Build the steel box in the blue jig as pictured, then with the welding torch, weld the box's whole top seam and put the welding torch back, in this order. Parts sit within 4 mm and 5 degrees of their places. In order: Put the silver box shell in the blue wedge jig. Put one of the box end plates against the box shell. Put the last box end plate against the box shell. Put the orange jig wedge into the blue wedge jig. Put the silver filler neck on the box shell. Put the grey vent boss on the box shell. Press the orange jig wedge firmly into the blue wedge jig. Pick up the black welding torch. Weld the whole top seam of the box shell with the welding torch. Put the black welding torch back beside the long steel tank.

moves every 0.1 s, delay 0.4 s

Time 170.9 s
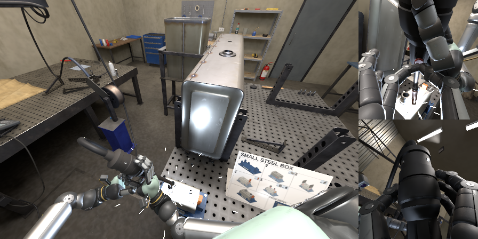C541 R455616314441436549580446527066t500458644i523539646m500542646r477534646e572638262 L459640312592473528524485404000t500509644i523422645m500498645r477422645e394623222 E480541

R502496496 L506497498
R502496496 L506497498
R502496496 L506497498
R503496497 L506497498
R503497497 L506497499
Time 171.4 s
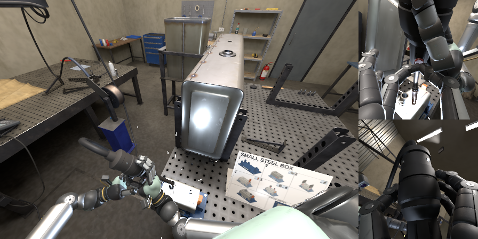C541 R456616314441436549580446526066t500458644i523539646m500542646r477534646e573638262 L461640312592473528524485404000t500509644i523422645m500498645r477422645e394623221 E480541

R503497497 L506497499
R502497497 L506497498
R502497496 L506497498
R503497496 L506497498
R503496496 L506497498
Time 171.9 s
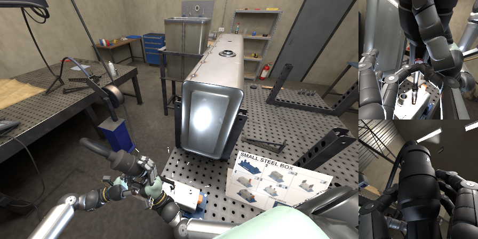C541 R458616314441436549580446526066t500458644i523539646m500542646r477534646e575638262 L462640311592473528524485404000t500509644i523422645m500498645r477422645e395624220 E480541

R502496497 L506496499
R502496497 L506497499
R502497497 L506497498
R503497496 L506497498
R503496496e498501500 L506497498
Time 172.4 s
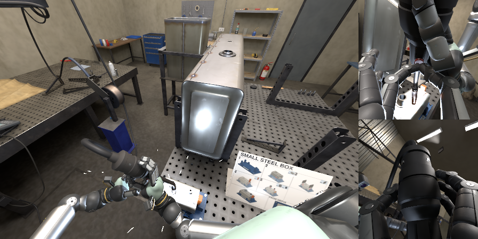C541 R459616313441436549580446526066t500458644i523539646m500542646r477534646e576638261 L464640311592473527524485404000t500509644i523422645m500498645r477422645e396625219 E480541

R502496497e497501501 L506497498
R502497497e497501500 L506497499500499500500
R502497497e497500499 L506497499
R503497496e498500498 L506497498
R503496496e498501498 L506497498
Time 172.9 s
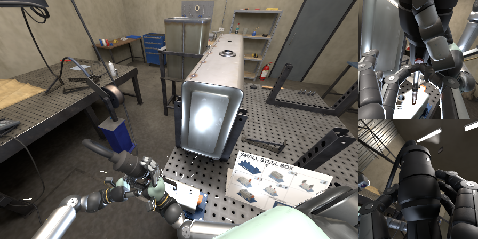C541 R460616312441436549580446526066t500458644i523539646m500542646r477534646e577637261 L465640310592473527524485404000t500509644i523422645m500498645r477422645e396625219 E480541

Re497501498 L506497499
R502496497 L505497499
R503496497 L506497499
L506497498
R501497497
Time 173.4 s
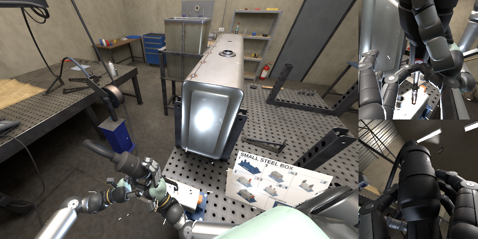C541 R462616312441436548580446526066t500458644i523539646m500542646r477534646e579637261 L467640309592473528525485404000t500509644i523422645m500498645r477422645e397626217 E480541

hold
hold
hold
hold
hold
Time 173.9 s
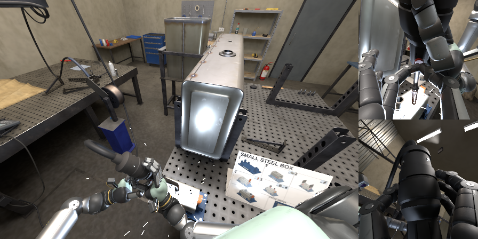C541 R463616311441436549580446526066t500458644i523539646m500542646r477534646e580637261 L468640309592473528525485404000t500509644i523422645m500498645r477422645e398626217 E480541

R501496497 L504497499
R502496497 L505497498
R503497496 L506497498
R503497496 L506497498
R503497497 L506497498
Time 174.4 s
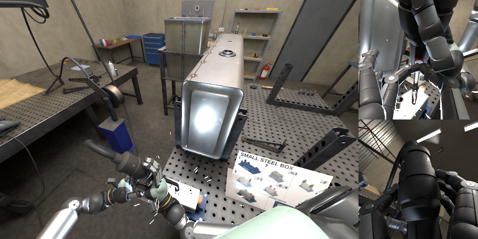C541 R463616311441436549580446526066t500458644i523539646m500542646r477534646e580637261 L468640309592473528525485404000t500509644i523422645m500498645r477422645e398626217 E480541

R502497497 L506497498
R502497497
R502497496 L505497498
R503497496 L506497498
R503497496i500484498m500481498r500481496 L506497499
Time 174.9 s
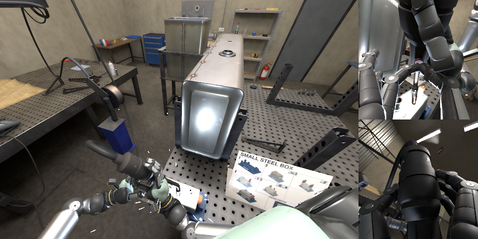C541 R464616311441436549580446526066t500458644i523539646m500542646r477534646e581636260 L469640308592473528525485404000t500509644i523422645m500498645r477422645e398627216 E480541

R503496497 L506497499
R502496497 L505497499
R502497497 L505497498
R503497496 L505497498
R503497496 L506497498
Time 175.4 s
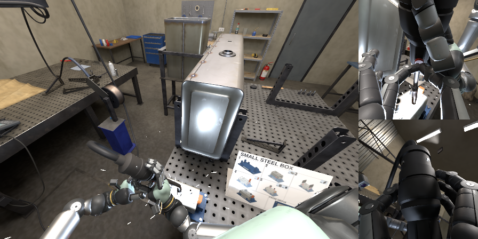C541 R466616310441436549580446526066t500458644i523539646m500542647r477535646e582636260 L471640308592473528525485404000t500509644i523422645m500498645r477422645e399627215 E480541

R503496497 L506497498
R503497497 L506497499
R502497497 L506497499
R502497497 L505497498
R502497496 L505497498
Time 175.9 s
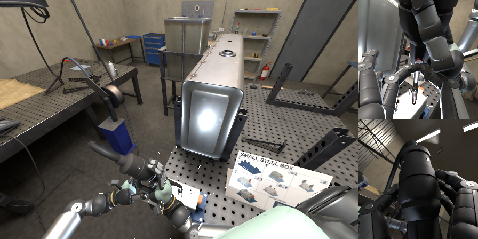C541 R467616310441436549580446526066t500458644i523539646m500542647r477535646e584635260 L472640307592473528525485404000t500509644i523422645m500498645r477422645e400628215 E480541

R502497496 L505497498
R502496496 L505497498
R503496497 L506497498
R503497497 L506497499
R502497497 L505497499
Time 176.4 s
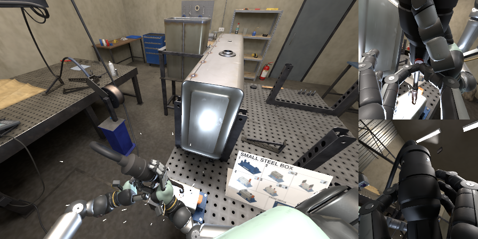C541 R469616309441436549580446526066t500458644i523539646m500542647r477535646e585635259 L474640307592473528525485404000t500509644i523422645m500498645r477422645e400628214 E480541

R502497496 L505497498
R502497496 L505497498
R503497496 L505497498
L506497498
R503497497
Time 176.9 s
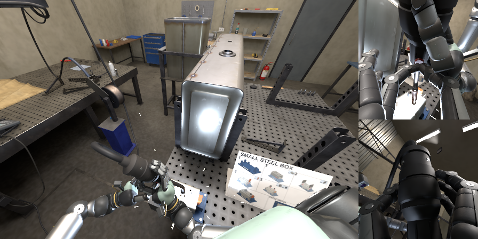C541 R470616309441436549580446526066t500458644i523539646m500542647r477535646e586635259 L475640306592473528525485404000t500509644i523422645m500498645r477422645e401629214 E480541

R503497497 L505498499
R502497496 L505498498
R502497496 L505497498
R502496496 L505497498
R502496497 L505497498
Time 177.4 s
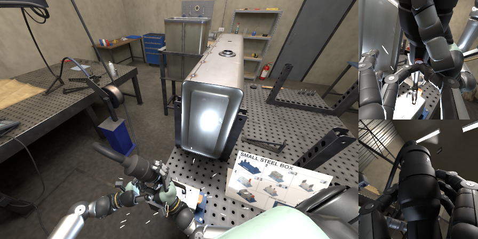C541 R472616308441436549580446526066t500458644i523539646m500542647r477535646e588634258 L476640306592473528525485404000t500509644i523422645m500498645r477422645e402629213 E480541

R502497497500499503500 L505498498
R503497496e498500500 L505498499
R503496496e498500500 L505497499
R502496497e498501500 L505497499
R502497497e498501499 L505497498
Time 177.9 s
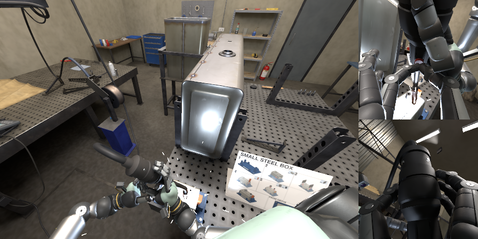C541 R473616308441436549580446526066t500458644i523539646m500542647r477535646e589634258 L478640305592473528525485404000t500509644i523422645m500498645r477422645e402629213 E480541

R502497496e498501498 L505497498
R503496496e498501498 L505497498
Re498501498 L505497498
R502497497 L505497499
R502497496 L505498499
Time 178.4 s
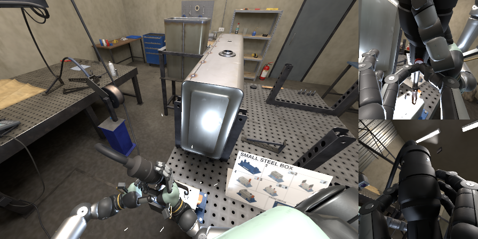C541 R475616307441436549580446527066t500458644i523539646m500542647r477535646e590633258 L479640305592473528525485404000t500509644i523422645m500498645r477422645e403630212 E480541

R503497496 L506498498
R503497496
L505497498
R501497497
hold
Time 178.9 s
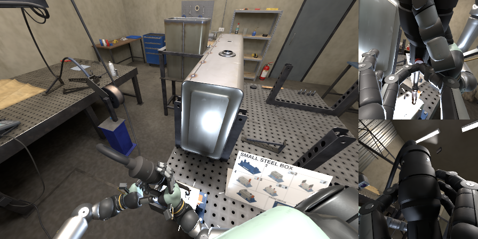C541 R476616307441436549580446527066t500458644i523539646m500542647r477535647e591632258 L481640304592473528525485404000t500509644i523422645m500499645r477422645e404630212 E480541

hold
hold
hold
R500497497 L503498499
R502497497 L505498499
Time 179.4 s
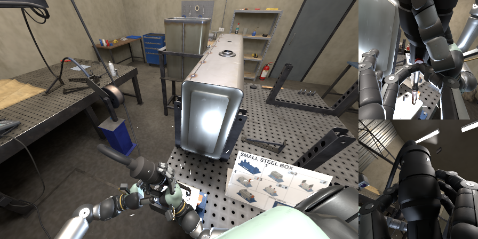C541 R477616306441436549580447527066t500458644i523539646m500542647r477535647e592632257 L482640304592473528525485404000t500509644i523422645m500499645r477422645e404631211 E480541

R502497496 L505498498
R502497496 L505497498
R502497496 L505497498
R502497496 L505497498
R502497496 L505498498
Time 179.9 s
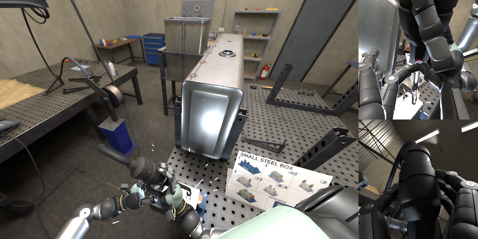C541 R477616306441436549580447527066t500458644i523539646m500542647r477535647e593632257 L482640304592473528525485404000t500509644i523422645m500499645r477422645e404631211 E480541

R502497497 L505498499
R502496497 L505497499
R502496496 L505497498
R502497496 L505497498
R502497496 L505498498
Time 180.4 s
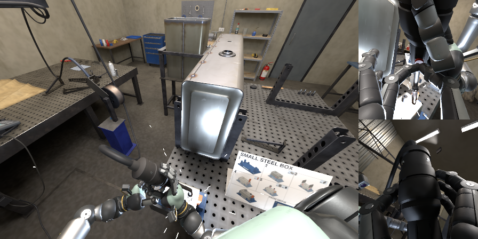C541 R479616306441436549580446527066t500458644i523539646m500542647r477535647e594631257 L484640303592473528525485404000t500509644i523422645m500499645r477422645e405631211 E480541

R502497496 L505498498
R502497496 L505497498
R502496497 L505497498
R502496497 L505497499
R502497496 L505498498
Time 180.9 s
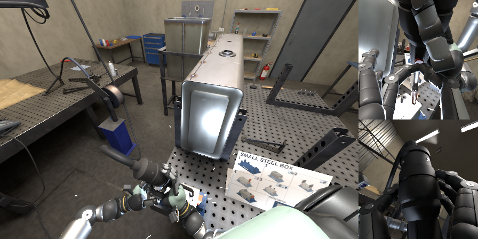C541 R480616305441436549580446527066t500458644i523539646m500542647r477535647e595631257 L485640303592473528525485404000t500509644i523422645m500499645r477422645e406631210 E480541

R502497496 L505498498
R502497496 L505498498
R502496497 L505497499
R502497497 L505497499
R502497496 L505498498
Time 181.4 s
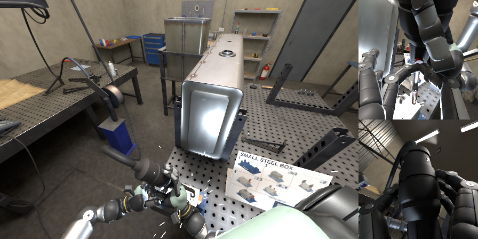C541 R482616304441436549580446527066t500458644i523539646m500542647r477535647e596630256 L487640302592473528525485404000t500509644i523422645m500499645r477422645e406632210 E480541

R502497496 L505498498
R502496496 L505497498
R502496496 L505497498
R502497496
R502497497 L505498499
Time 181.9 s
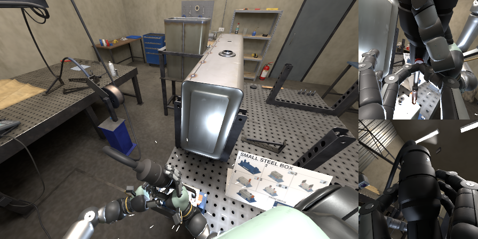C541 R483616304441436549580446527066t500458644i523539646m500542647r477535647e598629256 L488640301592473528525485404000t500509644i523422645m500499645r477422645e407632209 E480541

R502497497e498501500 L505497499
R502496496e499501500 L505497498
R502496496e498501499 L504497498
R502497496e498501499 L504498498
R502497496e498501499 L504498498
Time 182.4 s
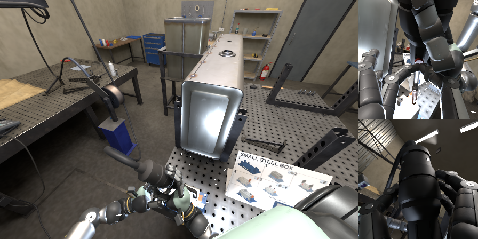C541 R485616304441436549580446526066t500458644i523539646m500542647r477535647e599629255 L489640301592473528525485404000t500509644i523422645m500499645r477422645e408632209 E480541

R502497496e498502498 L504498498
Re498501498 L504497499
R502497497 L505498499
R502497496 L505498498
R502497496 L505498498
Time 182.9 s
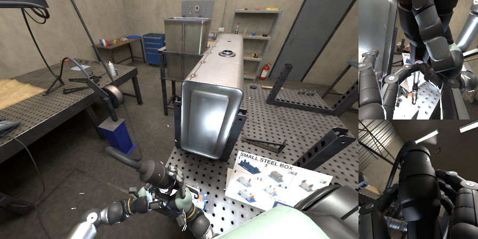C541 R486616303441436549580447527066t500458644i523539646m500542647r477535647e600628256 L491640300592473528525485404000t500509644i523422645m500499645r477422645e408633209 E480541

R502496496 L504498498
L500500497
R500495497 L495503496
R499493498 L491506496
R499491498 L488507495
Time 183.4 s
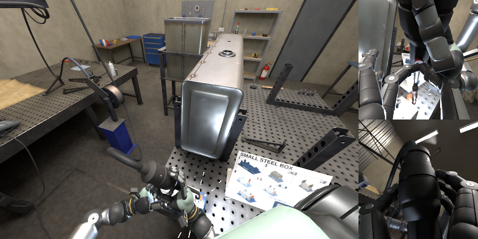C541 R488616302441436549580446527066t500458644i523539646m500542647r477535647e601627255 L492640300592473528525485404000t500509644i523422645m500499645r477422645e409633208 E480541

R499487498 L483507492m500538469
R500482498 L477508490
R500476499 L472509489
R500472499 L471509489
R499474498 L476507491
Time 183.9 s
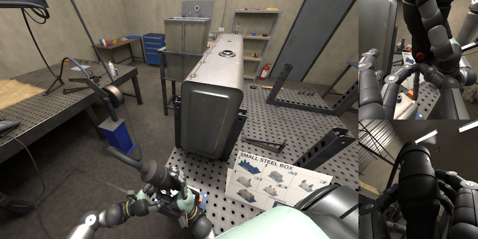C541 R488615302441436549581447527066t500458644i523539646m500541647r477534647e601627255 L488643298592473528525485404000t500509644i523422645m500498645r477422645e407632208 E480541

R499480498 L483504493t500475485i500503501m500535473r500503501
R500486499e501500507 L491502496t500481489i500507503m500528480r500507503
Re500500506 Lt500487493i500507503m500520488r500507503
Lt500493496i500507503m500511494r500507503
L501498498t500500499i500505502m500501499r500505502
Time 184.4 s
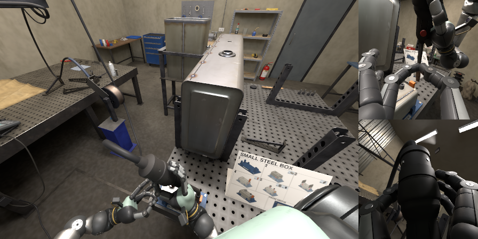C541 R488605302441436549581447527066t500458644i523538647m500541647r477534647e604625257 L474648294592473528525485404000t500509644i523422645m500498645r477422645e400628206 E480541

Lt500501499i500495498m500500499r500495498
Li500487494r500487494
Li500487494m500501499r500487494
R499489508 L492500502t500507502i500487493m500492503r500487493
R497481521501498501500 L480500506t500529505i500486492m500467507r500486492
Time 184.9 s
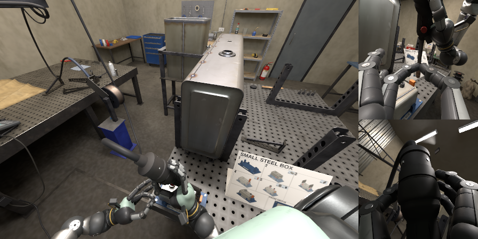C541 R488603302441436549581447527066t500458644i523538646m500541647r477534647e605625258 L473648294592473528525485404000t500510644i523431649m500497645r477431649e398627205 E480541

R495474534501497501500 L468501511t500550502i500487492m500445503r500487492
R494469542501497501500 L458502514t500546499i500487491m500449498r500487491
R494467545500498501500e496497530 L455502515t500532496i500489492r500489492
R495465546498498501500e495496531 L453502515501501500500m500486496
R497465545496498501500e495494530 L455502514t500507498
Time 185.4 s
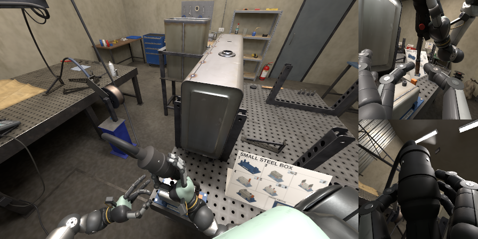C541 R487599308441436549580447528066t500458644i523538647m500541647r477534647e605625261 L467648296592473528525485404031t500526647i523411639m500477651r477411639e396626208 E480541

R498464546495499501500e494494529 L454501514i500499499m500499499r500499499
R499464545495500501500e493494528 L456501514e482469542
R500462545494501501500e492494528 L456501514t500501500e486470539
R501462544492502501500e492494528 L466500510
R503460544491503501500e490493528 L476499506m500501500
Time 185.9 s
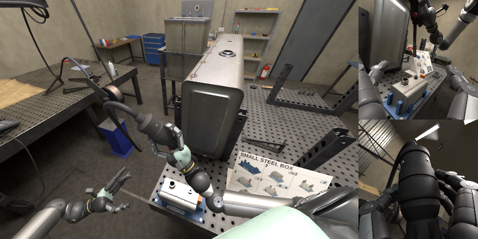C541 R484585332438440550578448534066t500458644i523538647m500541647r477534647e604622275 L442650304592472528525485404111t500564645i523398629m500436647r477398629e386616223 E480541

R504461543490503502500e490491529 L489499501t500499500
R506459542489504502500e488488531 L497499499
R507458541489505502500e487487531
R508456542489506503500e486485533
R510456542489506504500
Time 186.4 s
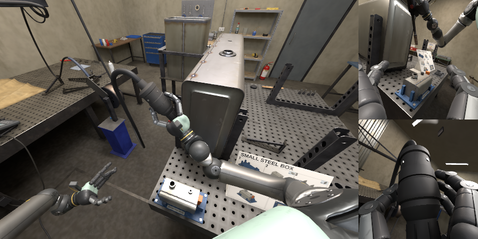C541 R484568356438450561578452540066t500458644i523538647m500541647r477534647e600618288 L423650311592473528525486404111t500565645i523398629m500436647r477398629e380603239 E480541

R511456541490506504500
R513455539490507504500
R514455538490507505500
R517455538490507506500e484474529
R519455539490508505500 L501498497
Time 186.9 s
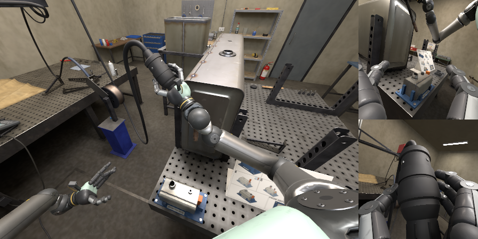C541 R486549379445465576583463543066t500458644i523538647m500541647r477534647e594610304 L423651311592473528525485404110t500564645i523398629m500437647r477398629e380603240 E480541

R521456539490508505500
R522459538491508506500
R525461538491508506500e473477521
R527464538491508506500e473474520
R531467538490509506500e473473518
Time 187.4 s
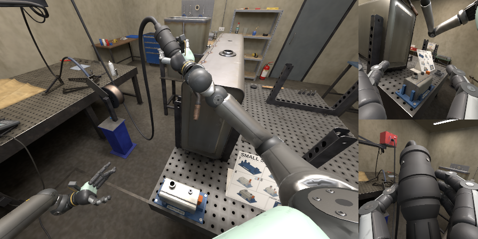C542 R493530401457481588589476538066t500458644i523538647m500541647r477534647e586597319 L423651310592473528525485404110t500564645i523398629m500437647r477398629e379603239 E480541

R533473537490509506500e475471516
R536480537489509505500e482471513
R539489536488509504500e487471511
R542496534488509504500e493473508
R541505531488509504500e497475506
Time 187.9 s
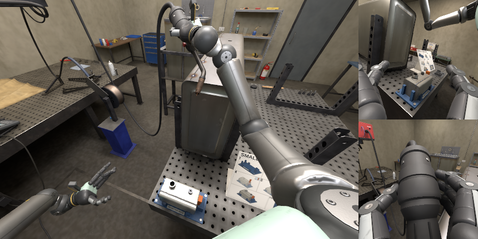C542 R504517421470495595595488529066t500458644i523538647m500541647r477534647e571585330 L423651310592473528525485404110t500564645i523398629m500437647r477398629e379603239 E480541

R542512528488509503500e500476505
R541518524488509502500e502478504
R540523521488509501500e503480503
R537526518488508500500e504481502
R535528515488508500500e505482501
